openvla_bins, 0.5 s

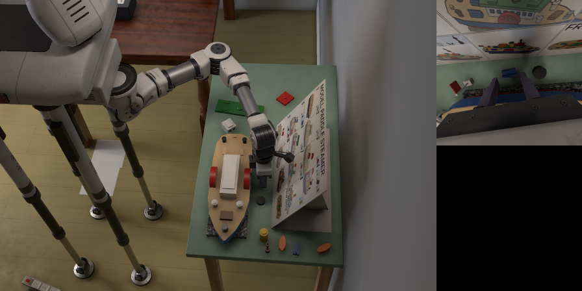R 151 105 1739, 7 58 81, 3 81 -58, 46. Base. Camera 1528, -7 -58 -81

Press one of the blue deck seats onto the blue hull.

129 135 137 128 128 128 106 128 128 128
